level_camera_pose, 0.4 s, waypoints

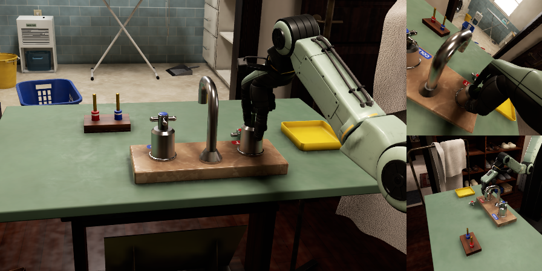R 131 386 983, 0 100 0, -23 0 97, 28, tips 19 24 149, 19 89 150, 8 53 77, -13 50 69. Base. Camera 1278, 2 39 92, 100 -4 0
R533596496500600500477500597028t500500500i500500500m500500500r500500500 B500500500

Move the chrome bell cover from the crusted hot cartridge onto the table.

R533584496500600500477500597013t501516497i502485497m500501499r500502499
